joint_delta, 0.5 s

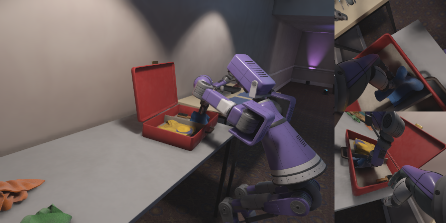R joints 129 66 -69 87 114 -78 -34, 558 -285 184, 4 8 -100, 53 84 9, 37, tips 15 21 124, 21 72 125, 4 73 126, -12 72 122. L joints 143 -1 -100 66 109 -86 -9, 520 -69 98, -15 57 -81, -21 78 59, 3, tips 14 -32 125, 22 -50 126, 5 -49 125, -12 -48 122. Torso joints 252. Base. Camera -317 1262 604, 62 -72 -31, -73 -67 9

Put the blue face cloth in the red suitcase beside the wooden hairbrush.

R498500499500500501499501t500500500m500500500r500499500 L468476526463464489496497t508450471i496529483m501514491r500501500 T501 B500500500
